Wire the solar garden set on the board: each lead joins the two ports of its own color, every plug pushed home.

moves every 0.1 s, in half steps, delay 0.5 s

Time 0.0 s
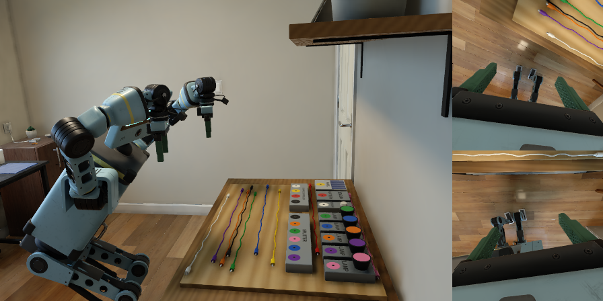C515 R438584571501600500501500400110e381554525 L475586662501600499501499400110e430568714

hold
R498494500 L498494500
R498480500e493478504 L498480500e498484498
R496464501e489458504 L496462499e493466497
R496452501500500498500e489448506 L496450499500500498500e491454494
R500448498e492450510 L500446500e489452486
R502452500e494454509 L502452500e489454486
R502460500e495458505 L502462500e492460491
R502464500e496460503 L502466500e495464495
R502462500e497458505 L502462500e494460491
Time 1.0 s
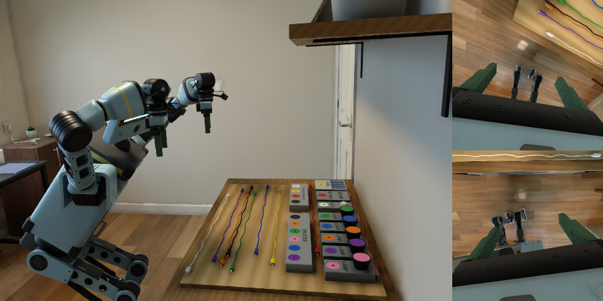C515 R437578571501600500501500400110e380549526 L475580662501600499501499400110e429564713

R502464500e499458504 L502462500e495462493
R502474500500500502500e500462500 L502474500e498466500
R504488501e502478500 L502492502500500502500e500482502
L502500502
hold
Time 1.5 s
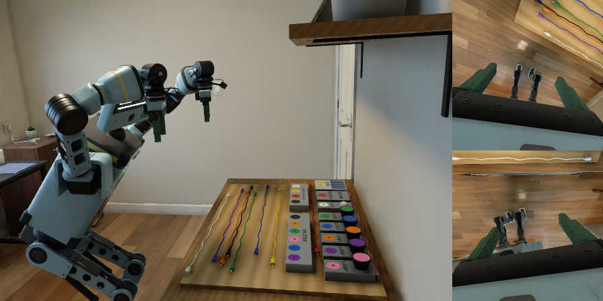C515 R437566571501600500501500400110e378537528 L475568662501600499501499400110e426552710

R498498498
hold
hold
hold
L501502496496498501500
